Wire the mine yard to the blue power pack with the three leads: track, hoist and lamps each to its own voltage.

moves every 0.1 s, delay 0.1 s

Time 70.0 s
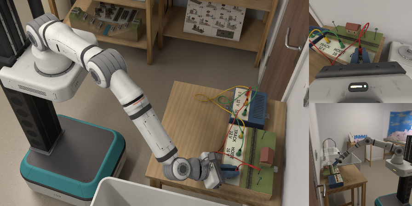C552 R573781395588543519521500402010e469704441

R500497500500500500513
hold
hold
hold
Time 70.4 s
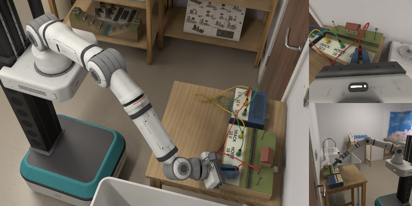C552 R573781395588544519521500402010e469703441

hold
R499502500
R494497499500500501500
R486490497499500503500
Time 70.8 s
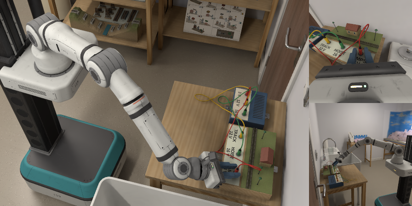C552 R573780395588543519521500402023e469703441

R478482495498500506505
R472475495498500510500
R472472495498500514516
R478472495497500516500
